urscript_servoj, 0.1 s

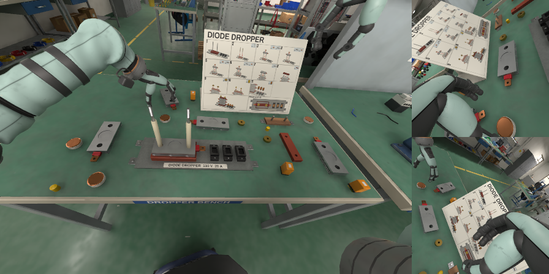R joints 120 106 -58 103 143 -111 55, 469 -370 321, 0 0 -100, 98 21 0, 32, tips 13 17 105, 20 62 105, 5 62 105. L joints 102 33 -55 63 116 -83 5, 652 -24 102, -1 0 -100, -36 93 1, 72, tips 12 3 104, 20 -81 105, 6 -82 105. Torso joints 119. Base. Camera 236 -29 395, 60 -25 -76, -29 -95 9
servoj([2.0970, 1.8578, -1.0131, 1.7907, 2.4972, -1.9331, 0.9570]) # right
rq_move(153) # right
set_thumb([0.013, 0.017, 0.105]) # right
set_index([0.020, 0.062, 0.105]) # right
set_middle([0.005, 0.062, 0.105]) # right
servoj([1.7813, 0.5707, -0.9550, 1.0968, 2.0265, -1.4535, 0.0851]) # left
rq_move(26) # left
set_thumb([0.012, 0.003, 0.104]) # left
set_index([0.020, -0.081, 0.105]) # left
set_middle([0.006, -0.082, 0.105]) # left
set_torso([0.119])
set_base([0.000, 0.000, 0.0000])

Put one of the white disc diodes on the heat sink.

servoj([2.0973, 1.8579, -1.0129, 1.7910, 2.4982, -1.9336, 0.9578]) # right
rq_move(152) # right
set_thumb([0.013, 0.016, 0.104]) # right
servoj([1.7614, 0.5020, -0.9193, 0.9443, 2.0614, -1.4792, -0.1160]) # left
set_thumb([0.012, 0.004, 0.104]) # left
